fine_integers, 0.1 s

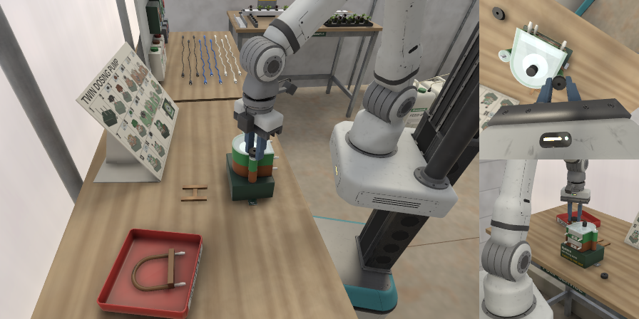R 424 274 161, 0 -1 -100, -76 65 -1, 26. Base. Camera 388 801 575, 10 -76 -64, -99 -16 3
42389,27423,16129,13074,-28542,121,2579,0,0,0

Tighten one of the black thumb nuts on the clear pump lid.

42399,27427,16259,13101,-28540,107,1739,13,0,0
